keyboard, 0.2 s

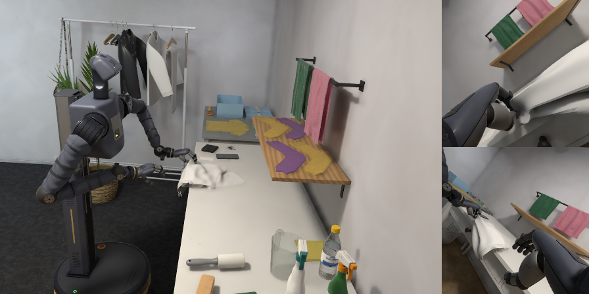R -280 835 1730, 52 76 38, 61 -65 45, 50, tips 14 14 124, 21 79 125, 4 80 126, -13 80 122, -28 82 110. L -113 910 2127, 72 70 -1, -70 72 0, 0, tips 16 -47 121, 21 -61 127, 5 -57 125, -13 -50 122, -28 -53 109. Base. Camera 1042, 2 35 94, 100 -6 0

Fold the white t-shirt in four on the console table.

L> d11 w3 B -15 0 -0.5
